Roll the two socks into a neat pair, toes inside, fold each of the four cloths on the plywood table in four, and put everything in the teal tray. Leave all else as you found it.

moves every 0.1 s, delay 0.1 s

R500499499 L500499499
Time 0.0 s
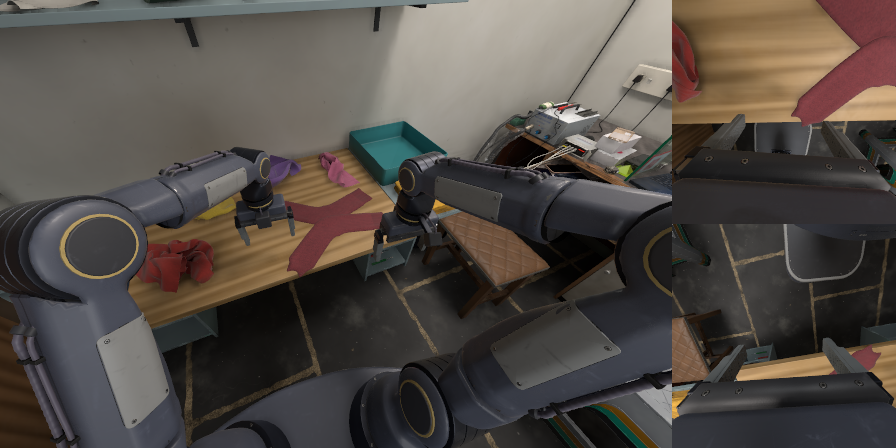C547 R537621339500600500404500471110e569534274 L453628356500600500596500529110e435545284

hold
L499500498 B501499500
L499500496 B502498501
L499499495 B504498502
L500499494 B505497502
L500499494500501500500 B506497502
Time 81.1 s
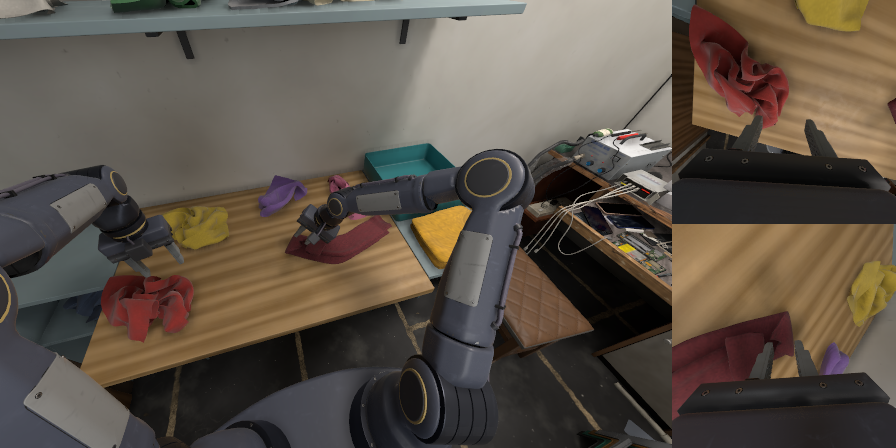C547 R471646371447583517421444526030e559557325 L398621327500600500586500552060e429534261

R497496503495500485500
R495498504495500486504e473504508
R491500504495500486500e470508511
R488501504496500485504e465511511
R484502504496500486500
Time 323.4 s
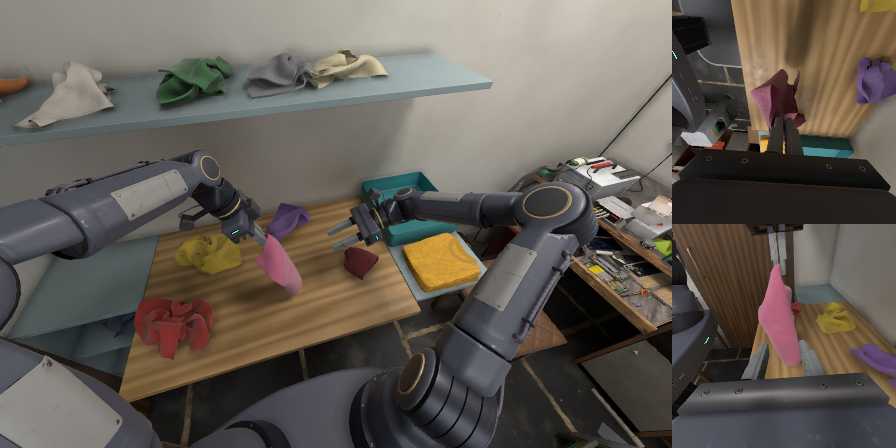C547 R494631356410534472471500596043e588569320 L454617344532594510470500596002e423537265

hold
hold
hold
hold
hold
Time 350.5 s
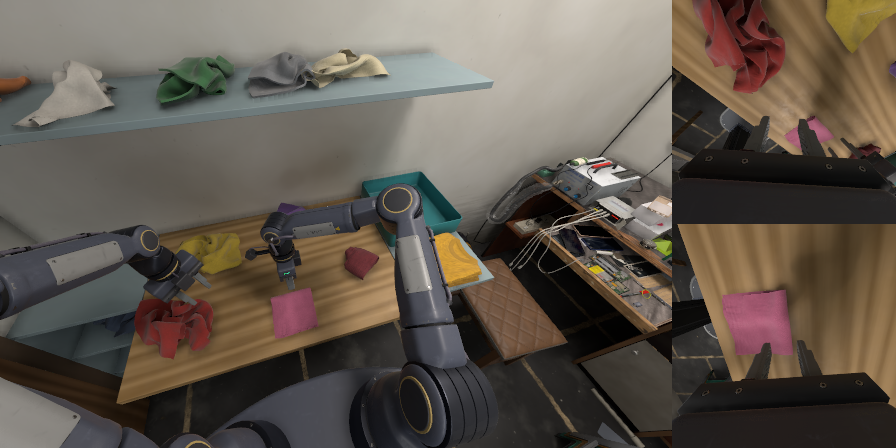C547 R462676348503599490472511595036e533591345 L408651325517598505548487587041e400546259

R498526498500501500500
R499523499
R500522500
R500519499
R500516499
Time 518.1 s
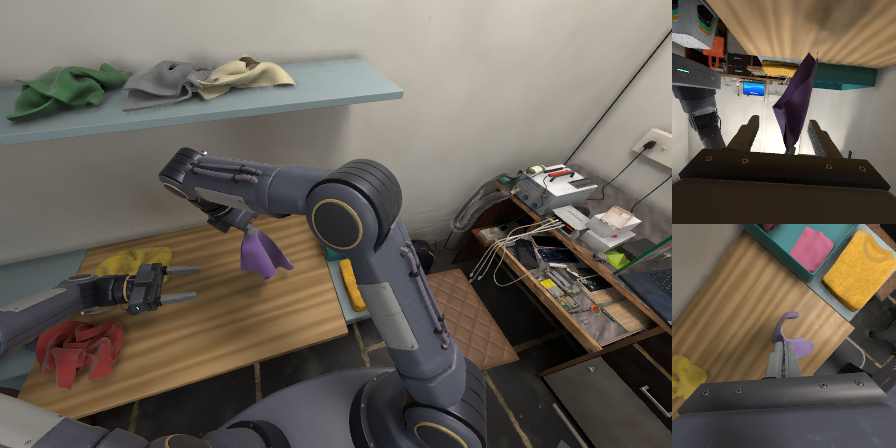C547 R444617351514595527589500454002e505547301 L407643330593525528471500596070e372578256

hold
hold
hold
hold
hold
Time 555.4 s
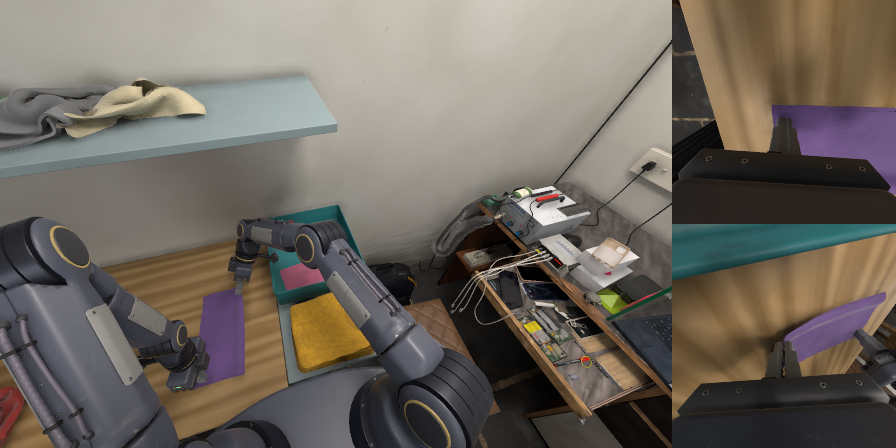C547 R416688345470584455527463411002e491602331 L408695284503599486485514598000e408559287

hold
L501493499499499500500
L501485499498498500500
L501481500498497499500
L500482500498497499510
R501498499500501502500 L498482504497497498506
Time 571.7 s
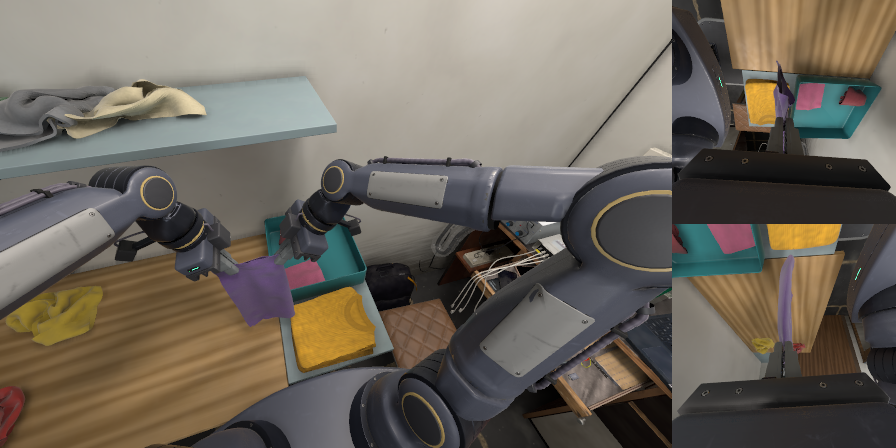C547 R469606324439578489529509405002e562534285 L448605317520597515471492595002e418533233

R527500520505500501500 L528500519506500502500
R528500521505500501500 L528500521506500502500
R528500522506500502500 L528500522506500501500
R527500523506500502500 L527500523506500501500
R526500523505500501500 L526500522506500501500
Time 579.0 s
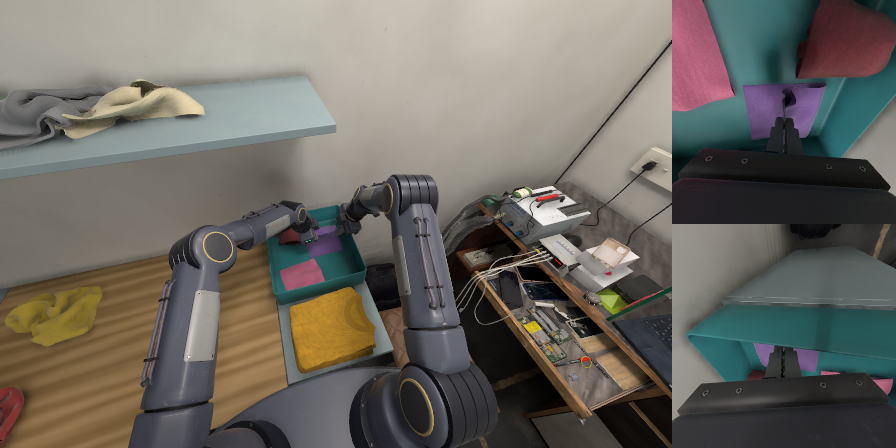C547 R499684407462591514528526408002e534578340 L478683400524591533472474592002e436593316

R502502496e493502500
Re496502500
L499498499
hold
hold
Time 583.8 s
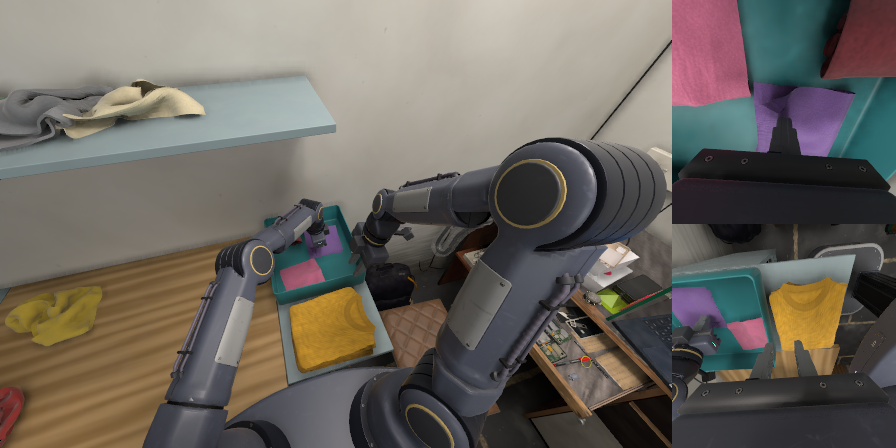C547 R511643341470595494529503404029e551534291 L482691398509598517471486595000e452605319

R500496489 L493502493
R499496491499500500500 L492499492
R499497492 L491499490
R500498494 L490499489
R500498496499500500500 L490499489
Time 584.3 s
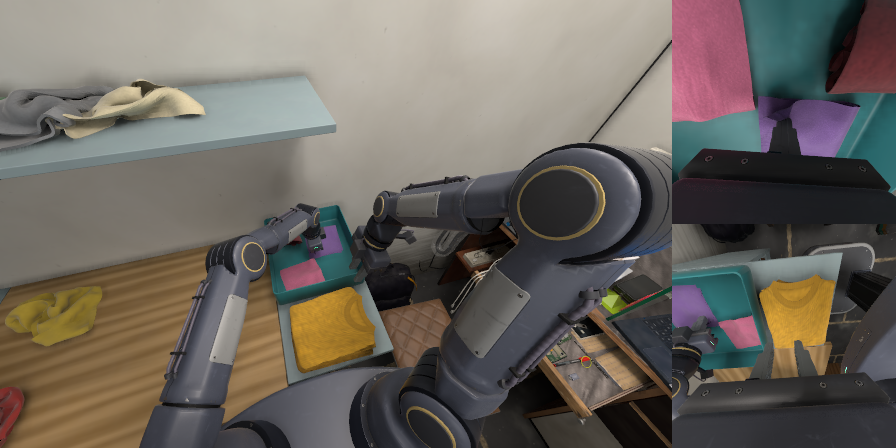C547 R511641336470595492529501404029e553533287 L479693395509598517471486595000e448601319

L490499490
L492500491
L492500491
L492500492e490496499
L493500492
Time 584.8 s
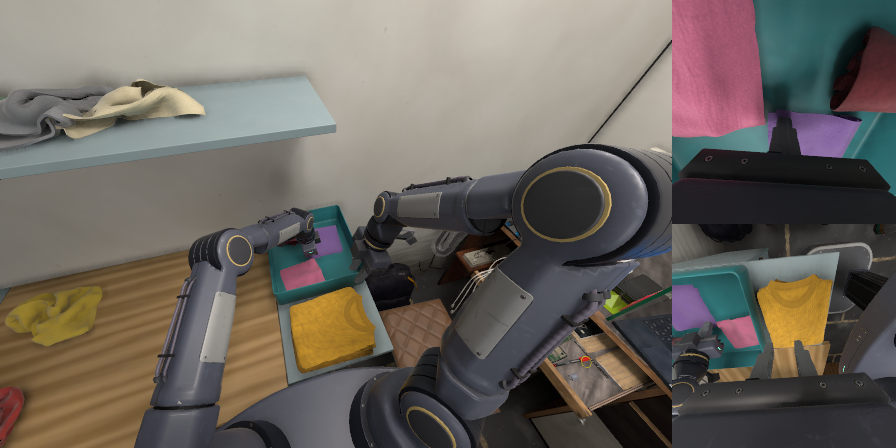C547 R511641335470595491529500404029e554533287 L474693390508598517471486595000e442595317

L494498492
L495493491
L495487491
L496477492
L496470492
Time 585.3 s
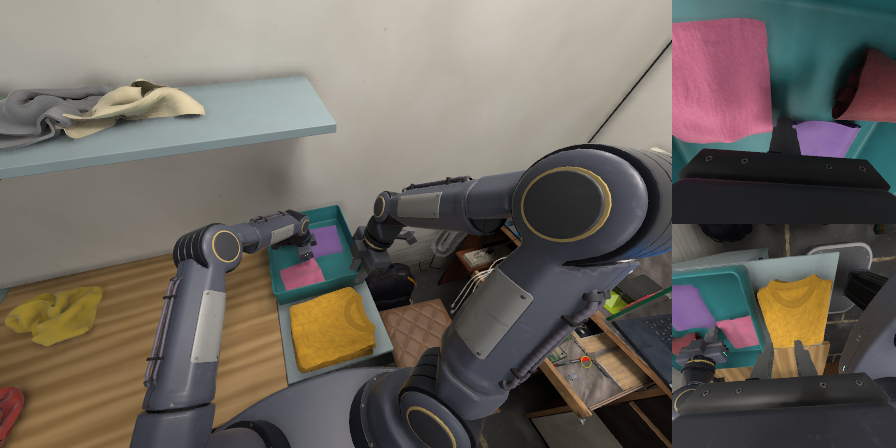C547 R511641335470595491529500404029e554533287 L471690386509598517471486595000e438588315

L496466491
L496466489499500500510
L496467486498500499507
L496470484496500499510
L496471480495500499500e487482489
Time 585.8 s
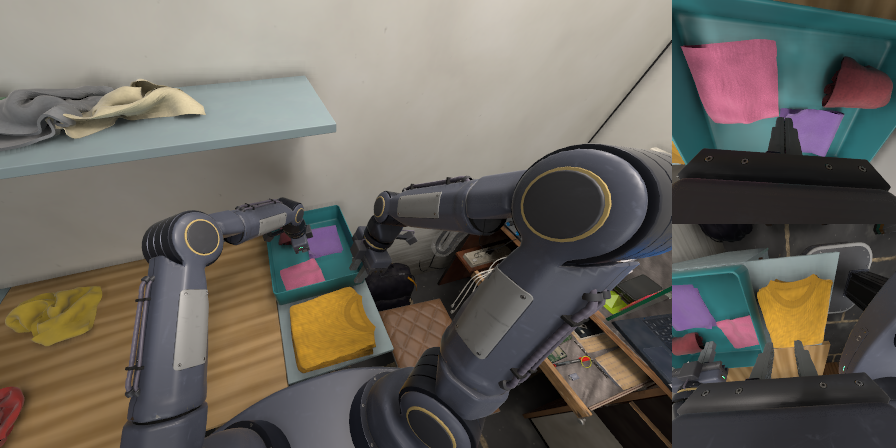C547 R511641335470595491529500404029e554533287 L469673380509598516471488595010e434574309

L497470477495500499505
L496470474495500499500
L497470471495500498505
L497469468495500498500
L496471468496500499500
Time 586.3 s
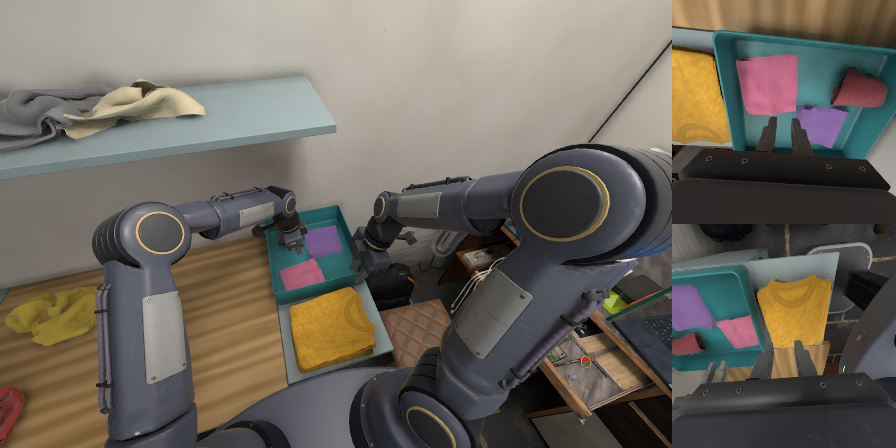C547 R511641335470595491529500404029e554533287 L468659369511599508470496595020e429565302

L498481478
hold
L500499499499500500500
hold
hold
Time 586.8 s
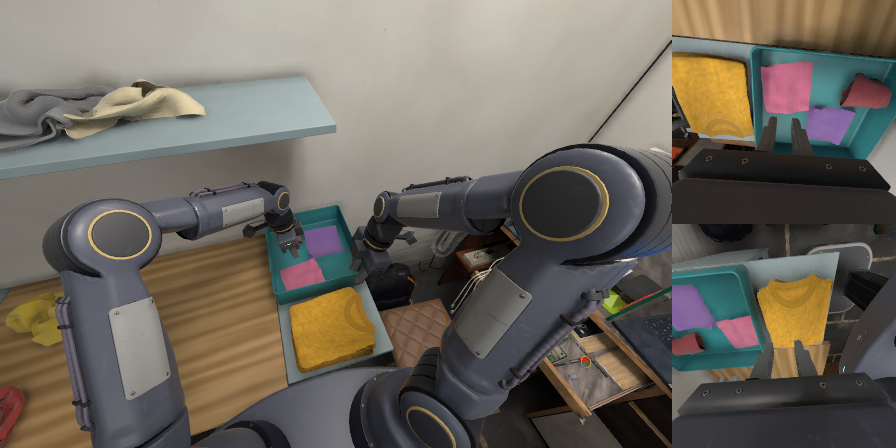C547 R511641335470595491529500404029e554533287 L467651361512599504470500596020e427558296

hold
hold
B499503500
B496510500
B491521500
B485532500
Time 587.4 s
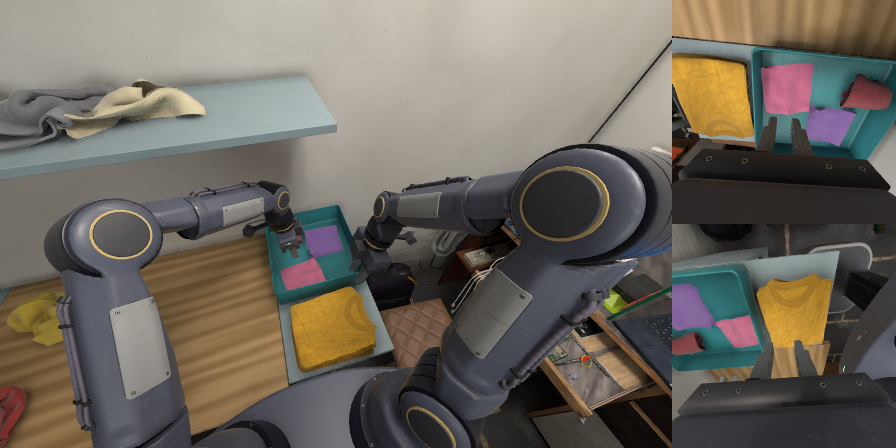C547 R511641335470595491529500404029e553533287 L467651360512599504470500596020e426558296

L497499497 B481542500
B478549500
B475555500
B474559500
B473561500
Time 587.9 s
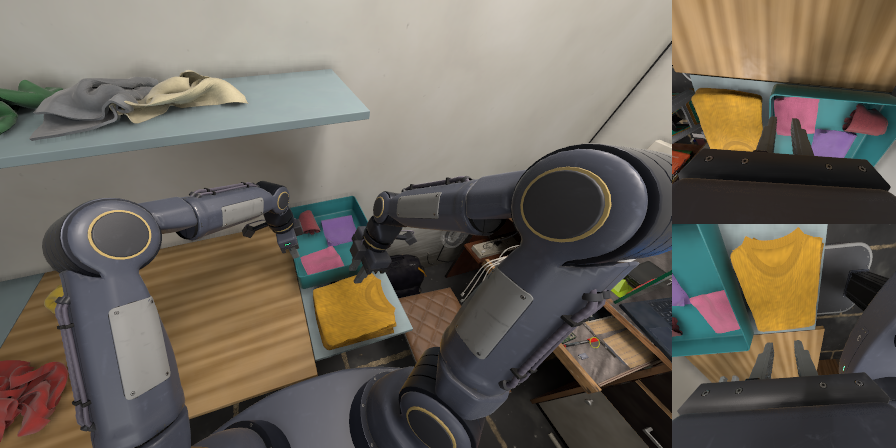C547 R511641335470595491529500404029e551533285 L467651361512599504470500596020e424558294

B473561500
B474558500
B477551500
B479546500
B484536500
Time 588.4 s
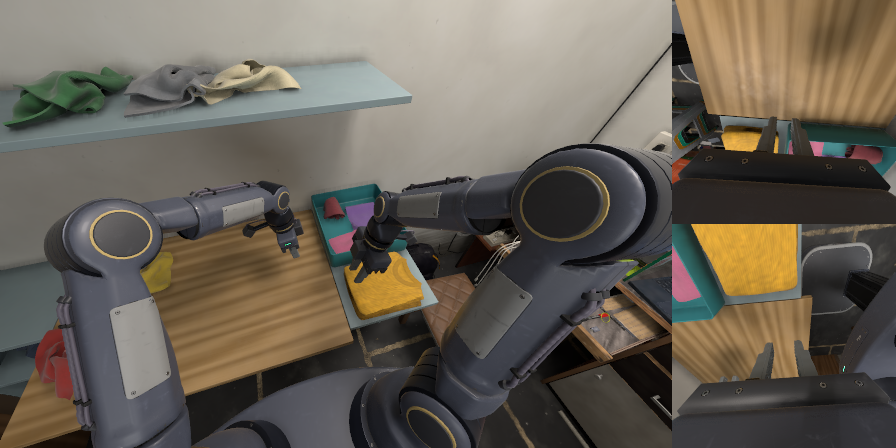C547 R511641335470595491529500404029e552533286 L467651361512599504470500596020e425558295

B489526500
R502500500500500500500 B493515500
R502500500
hold
hold
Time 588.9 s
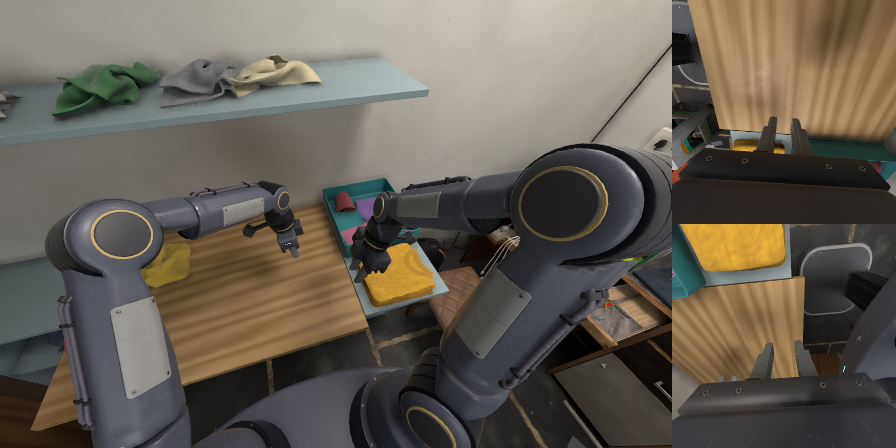C547 R511641335471595491529500404029e554533288 L467651361513599504470500596020e427558297

hold
hold
L482497490501503501500
L465496483501505502503
L455496479501506503500
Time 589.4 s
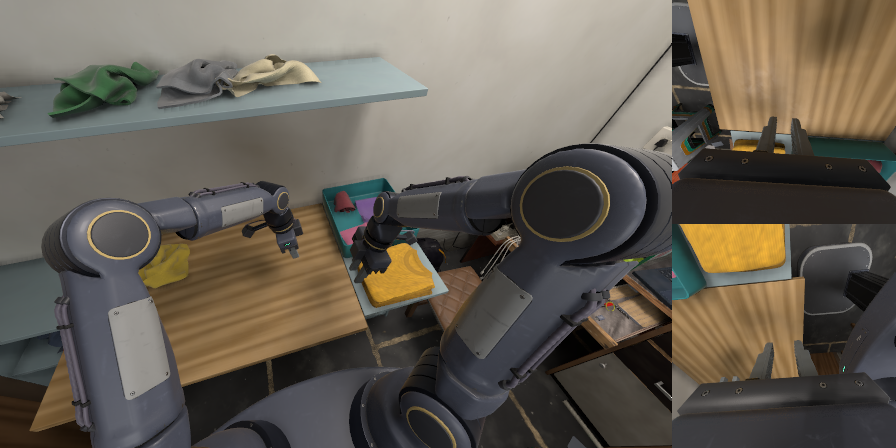C547 R511641335470595491529500404029e553533287 L465651359512599504472499596020e425557295

L455496479500506503504
L456496480500506503500
L456497481501506503500e477493478
L455497480501506503500
L455498481500506503500
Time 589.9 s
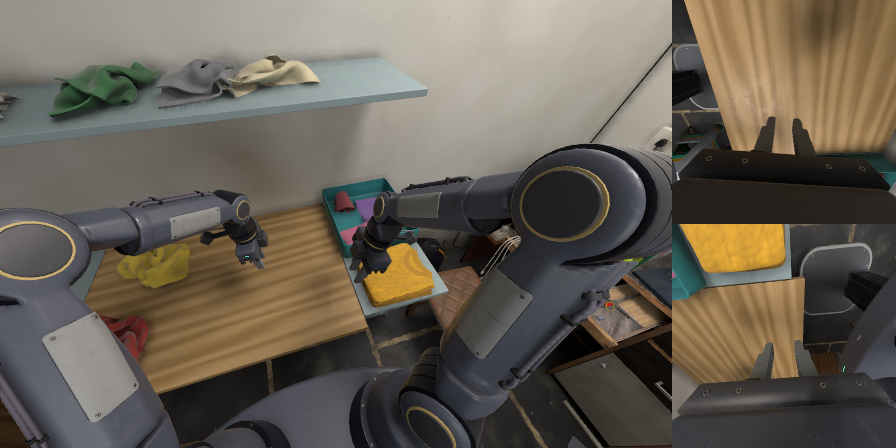C547 R511641335470595491529500404029e554533287 L441649349507600505483497598024e413551283

L454498481500507503500
L455498481501507502504
L455498482501506502500
L453499482501506503505
L453499482500506503500
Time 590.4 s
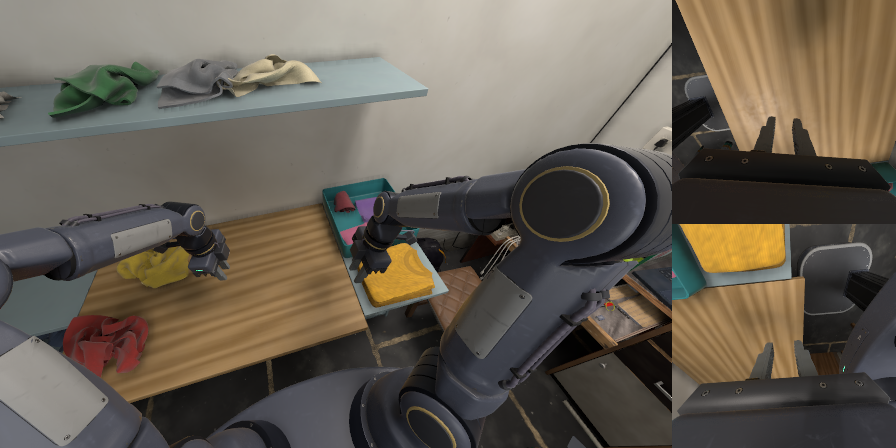C547 R511641335470595491529500404029e554533287 L417648339504600506495495600024e405548271

L454499482500506503500e486500482
L452499482501506503500e486501482
L453500483501506503503e489501484
L452500484501507504500e491502486
L453500484500509505500e490503488
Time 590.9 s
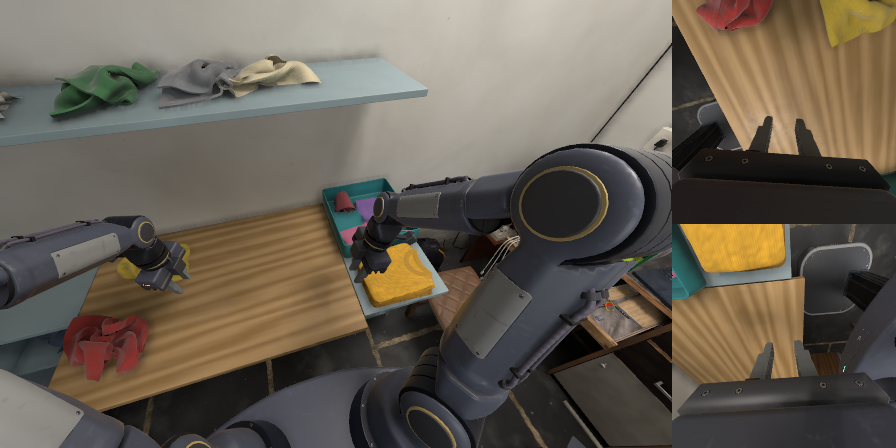C547 R511641335470595491529500404029e554533288 L392648330499600507507493600032e399547260

L451500483500510505500
L450501484500510505503
L450503484501509504500
L450503484501509504500
L451503484500510505500
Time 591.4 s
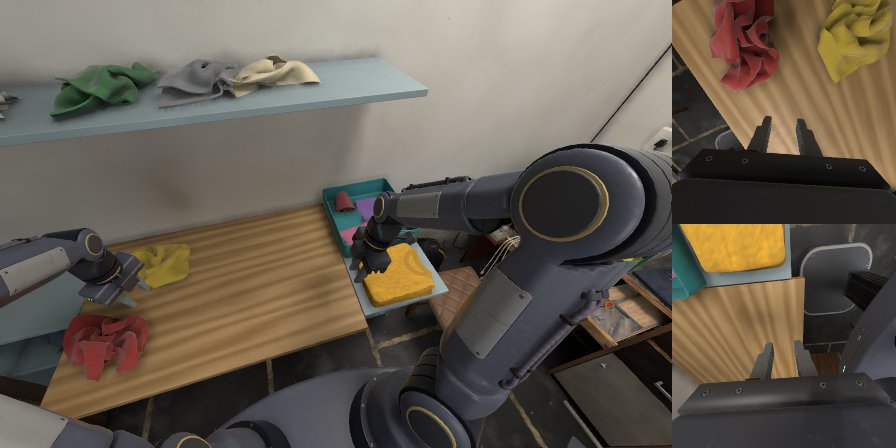C547 R511641335470595491529500404029e554533288 L366649322493599508524494597035e393550254

L450503485500510505503
L450504485500510505500
L448505485500509505500
L449505485500509505500
L452505487501509504500e481519494
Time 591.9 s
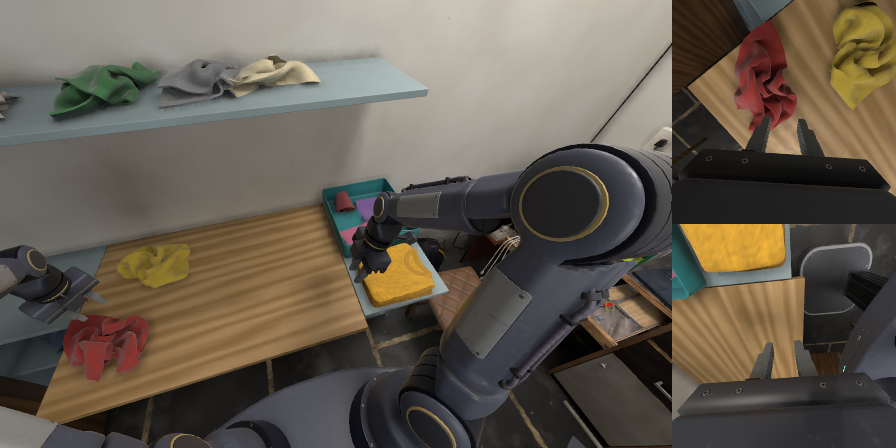C547 R511641335470595491529500404029e554533288 L336652313486598510543497590038e384557251

L471503491501506503500
L490500496500502502503
L501498500
hold
hold
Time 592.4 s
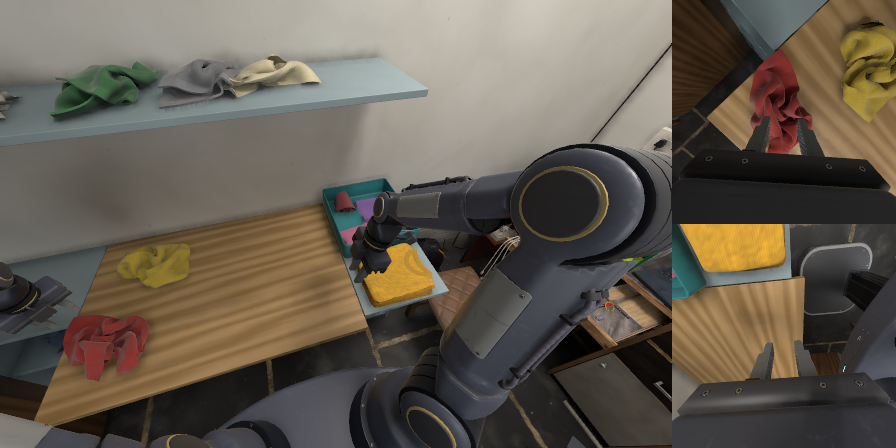C547 R511641335470595491529500404029e554533288 L326654310483598511549498587038e381560250

L501499499500500500503
hold
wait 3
L503498500
hold
L502499500
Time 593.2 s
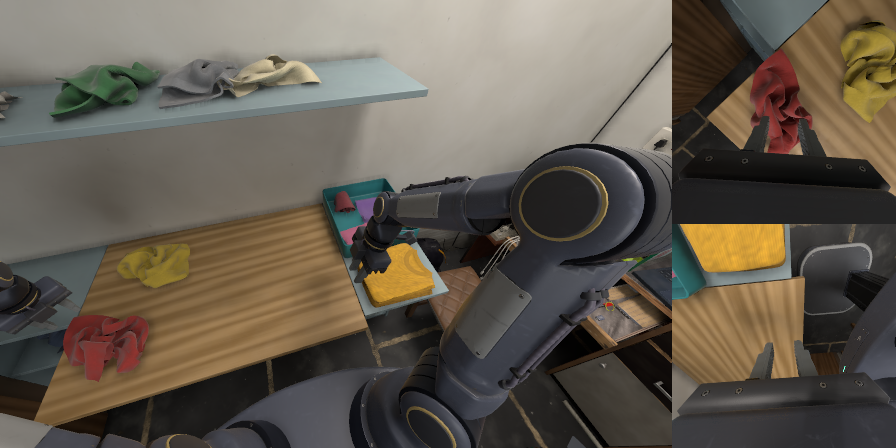C547 R511641335470595491529500404029e554533288 L326654310483598511549498587041e381560250

hold
hold
L503501497503493501500
L506504495506486501497
L507506494507482502500
L507507494506482502500
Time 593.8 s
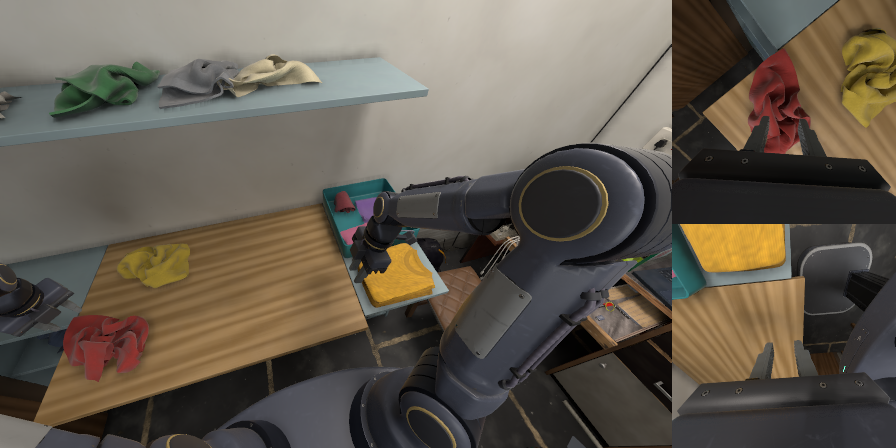C547 R511641335471595491529500404029e554533288 L327655309481597513540495591041e383559249

L507506494506482502500
L506506494506483502500
L507506494507483502500
L507506494507482502500
L506506493506482502500
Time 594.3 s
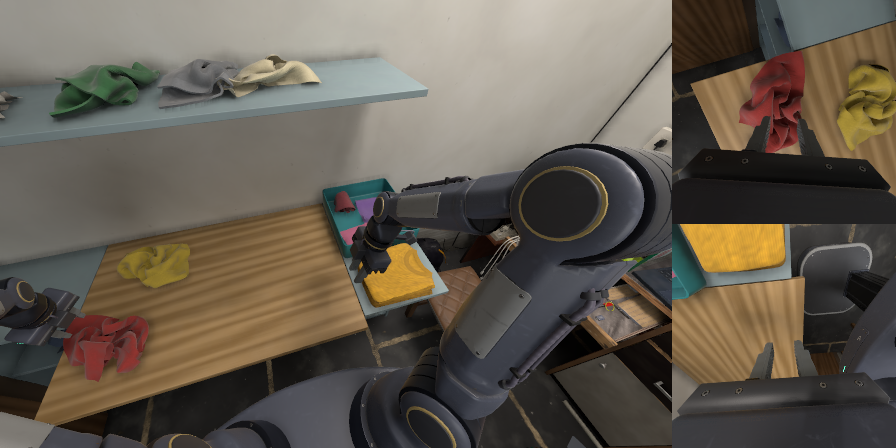C547 R511641335471595491529500404029e554533288 L330659306471594517506484598038e388553251

L506506494506483502500
L506506494506483501500
L507506494507482501500
L507507494507482502500
L506507494506483502500e511497517
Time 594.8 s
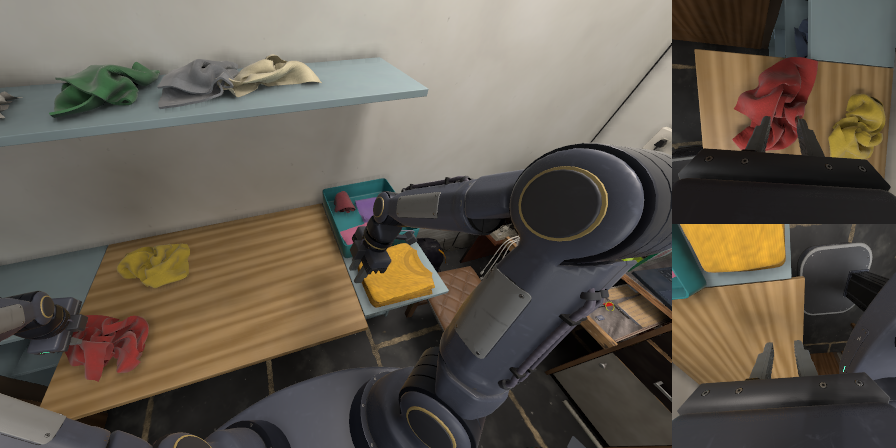C547 R511641335471595491529500404029e554533288 L333663303463591518475472593038e393551257

L506506494506483502500e512498520
L506506494506482502500e516499525
L507507494506482502500e519500530
L507507494506482502497
L507506494506482502497
